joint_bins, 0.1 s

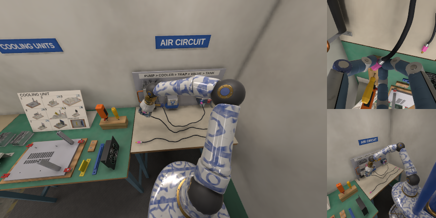R joints 30 41 71 105 -45 44 -99, 527 226 173, 22 29 -93, -90 43 -8, 7, tips 0 -18 146, 6 6 142, -5 7 143. Torso joints 560. Base. Camera 20 144 735, 69 -6 -72, -9 -100 0

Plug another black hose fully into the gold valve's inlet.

136 124 132 124 131 133 134 35 128 128 128 128 128 128 128 128 128 128 128 128 128
